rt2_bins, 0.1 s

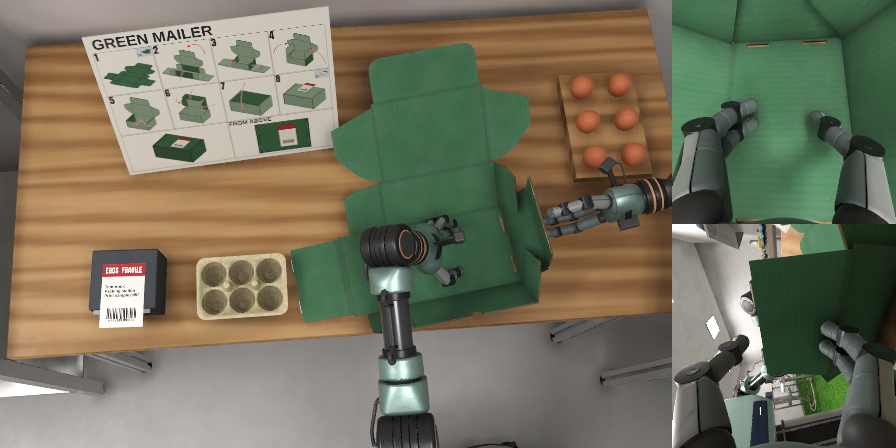R 606 -158 158, 0 99 -17, 0 -17 -99, 79, tips 0 -48 146, 12 48 147, -12 48 146. L 615 -7 23, 5 -61 -79, -99 5 -9, 56, tips 0 37 146, 12 -36 147, -12 -36 146. Base. Camera 330 278 1322, 28 -6 -96, -20 -98 0

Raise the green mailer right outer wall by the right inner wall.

0 128 132 124 131 128 128 107 128 129 128 128 128 128 128 128 128 128 128 128 128 128 128 136 128 128 128 128 128 128 128 128 128 128 128 128
